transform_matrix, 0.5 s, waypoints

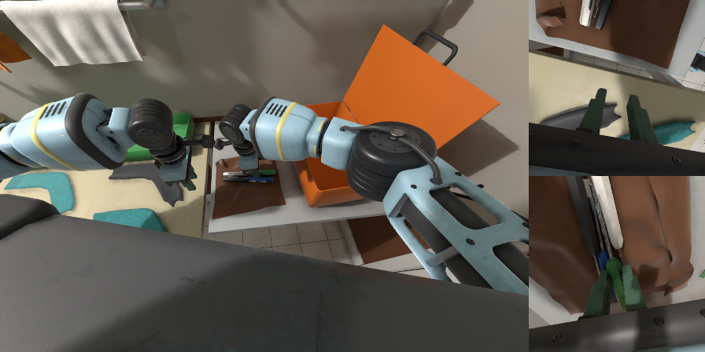R 506 92 813, 3 -17 -98, 98 20 0, 17. L 403 259 873, 1 0 -100, -96 -29 0, 29. Base. Head 9 57. Camera 179 11 1307, 53 9 -84, 16 -99 0
right matrix: -0.195 0.980 0.032 0.506 0.965 0.197 -0.173 0.092 -0.176 -0.003 -0.984 0.813; gripper: 0.017
left matrix: 0.287 -0.958 0.005 0.403 -0.958 -0.287 -0.004 0.259 0.005 -0.004 -1.000 0.873; gripper: 0.029
base: 0.000 0.000 0.000
head: 0.162 0.999

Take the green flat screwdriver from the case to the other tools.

right matrix: -0.197 0.980 0.023 0.506 0.966 0.198 -0.166 0.092 -0.167 -0.010 -0.986 0.813; gripper: 0.032
left matrix: 0.406 -0.914 0.006 0.410 -0.914 -0.406 -0.003 0.260 0.006 -0.004 -1.000 0.873; gripper: 0.033
base: 0.000 0.000 -0.001
head: 0.148 0.999
